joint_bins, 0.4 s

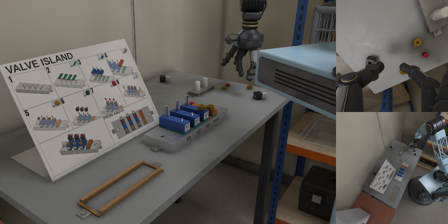R joints -3 40 -15 116 22 26 -25, 632 -92 89, 0 1 -100, 100 -7 0, 35, tips 0 -30 176, 30 125 157, 0 28 178, -30 125 157. Torso joints 548. Base. Camera -406 702 460, 84 -37 -39, -40 -91 -1

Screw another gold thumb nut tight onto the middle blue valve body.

152 145 139 104 114 131 91 60 128 128 128 128 128 128 128 128 128 128 128 128 128 128 128 128
